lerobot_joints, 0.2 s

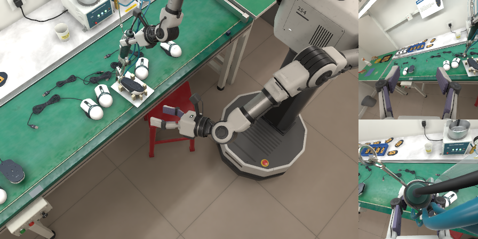R joints 133 20 107 -107 -53 160, 584 -514 383, 28 -73 -62, -96 -21 -20, 38. L joints 117 -19 57 106 -53 -150, 765 -135 507, 38 -89 -24, -84 -23 -49, 74. Torso joints 835. Camera 1113 252 1532, -33 -29 -90, -71 70 4
{"right_j1.pos": 133.3, "right_j2.pos": 19.7, "right_j3.pos": 107.4, "right_j4.pos": -107.1, "right_j5.pos": -52.7, "right_j6.pos": 159.8, "right_grip.pos": 39, "left_j1.pos": 116.9, "left_j2.pos": -19.1, "left_j3.pos": 57.3, "left_j4.pos": 106.5, "left_j5.pos": -53.1, "left_j6.pos": -149.8, "left_grip.pos": 77, "t1.pos": 834.6}

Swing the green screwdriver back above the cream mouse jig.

{"right_j1.pos": 133.4, "right_j2.pos": 19.6, "right_j3.pos": 107.3, "right_j4.pos": -106.8, "right_j5.pos": -52.6, "right_j6.pos": 159.6, "right_grip.pos": 73, "left_j1.pos": 116.6, "left_j2.pos": -19.0, "left_j3.pos": 57.7, "left_j4.pos": 105.7, "left_j5.pos": -53.8, "left_j6.pos": -146.5, "left_grip.pos": 77, "t1.pos": 834.6}
